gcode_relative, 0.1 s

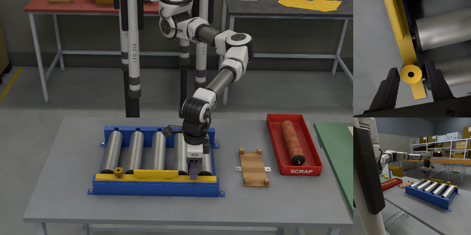R 847 -98 101, 1 0 -100, -96 28 0, 39. Base. Camera 1815 -417 989, -80 22 -56, 25 97 1

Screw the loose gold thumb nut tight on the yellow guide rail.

G91 G1 X0.0 Y0.0 Z0.0 A0.0 B0.0 C12.2 S39.0
